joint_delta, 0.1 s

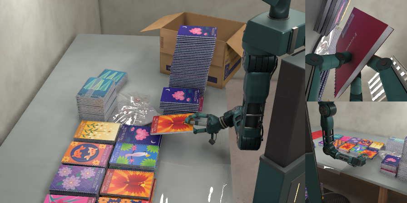R joints 42 -10 95 54 -85 -93, 417 15 112, 69 72 7, -5 -5 100, 2, tips 0 -17 148, 5 3 152, -5 3 152. Torso joints 714. Camera -687 1075 1215, 66 -51 -54, -62 -79 -1

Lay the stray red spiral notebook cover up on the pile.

R366465536508615577530t500523487i466480467m534481466
